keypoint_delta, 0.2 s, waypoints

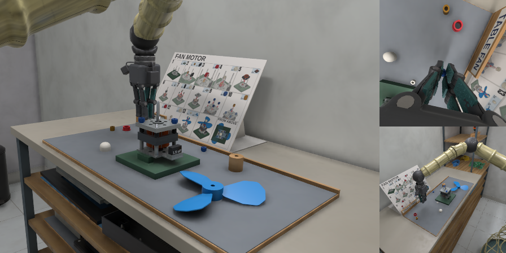R -130 232 1034, 1 100 1, 71 -1 70, 10. Camera 326, 1 26 97, 100 -3 0

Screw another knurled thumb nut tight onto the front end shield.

R514482462505499498492500497
